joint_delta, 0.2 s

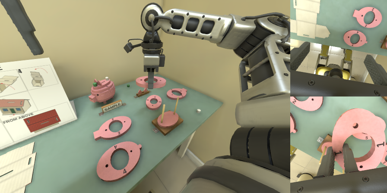R joints 134 58 -113 108 -65 98 -4, 388 -271 183, 0 0 -100, 78 -63 0, 18. L joints 149 18 -106 83 145 -103 63, 337 52 348, 0 0 -100, 0 -100 0, 110. Torso joints 237. Base. Head -35 35. Camera 112 -50 368, 67 -47 -57, -57 -82 0

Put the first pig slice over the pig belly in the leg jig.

R478523527500483519298492 B500500500 E501500
